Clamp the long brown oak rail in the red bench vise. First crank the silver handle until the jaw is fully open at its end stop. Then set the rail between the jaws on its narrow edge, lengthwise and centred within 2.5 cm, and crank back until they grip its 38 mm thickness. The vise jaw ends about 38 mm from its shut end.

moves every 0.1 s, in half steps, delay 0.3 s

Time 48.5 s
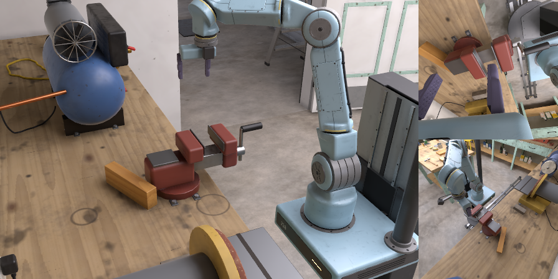C531 R497643587500600502597500524072e574595559

hold
R500496500
R500484500e500482500
R500466500e500464500
R500454500e500456500
R500450500e500460500
R500452500e500460500
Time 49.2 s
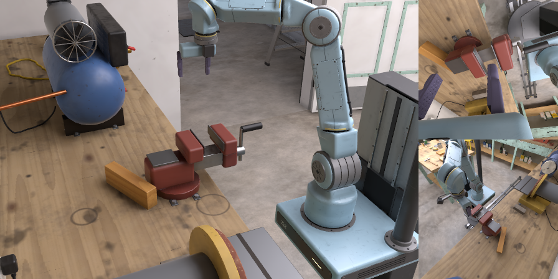C531 R496639587500600502597500524072e574591559

R500456500e500458500
R500458500e500458500
R500462500e500460500
R500462500e500460500
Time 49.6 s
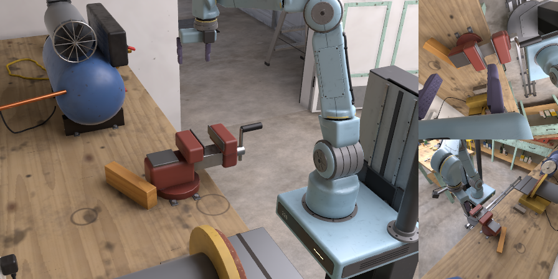C531 R497628587500600502597500524072e574582559

R500468500e500460500
R500482500e500470500
hold
hold
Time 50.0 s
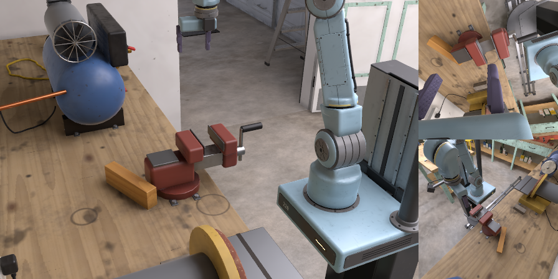C531 R497620587500600502597500524072e574574559

hold
hold
hold
B500506500
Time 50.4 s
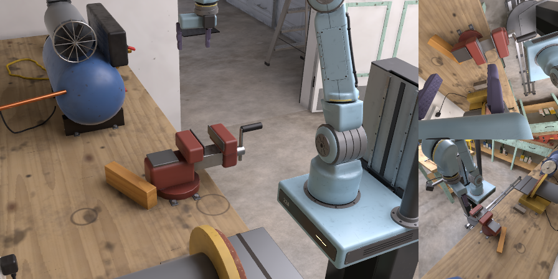C531 R497620587500600502597500524072e574572559

B500518500
B500534500
B500546500
B500552500
B500550500
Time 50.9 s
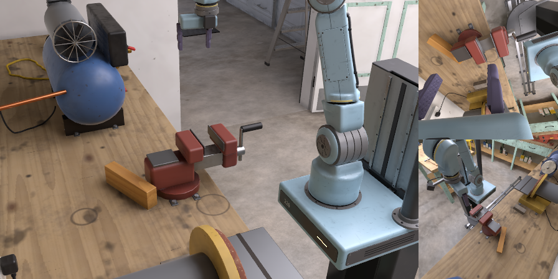C531 R498620583500600501597499524072e576572553

B500543500
B500530500
B500515500
hold
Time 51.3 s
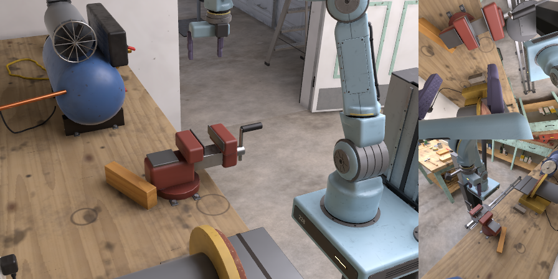C531 R507619562500600502597500524072e585572533

hold
hold
hold
hold
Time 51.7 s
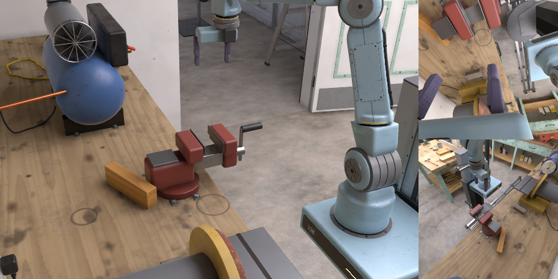C531 R509619557500600502597500524072e586572529

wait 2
R500500502
R498502504502500500500
R499504508504502502500
R497506510506502502500
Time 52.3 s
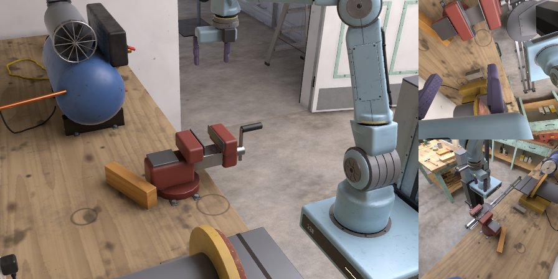C531 R509619557500600502597500524072e586572529

R497508514506502504500
R495510516508500503500
R496510520510502503500
R494512523512502505500
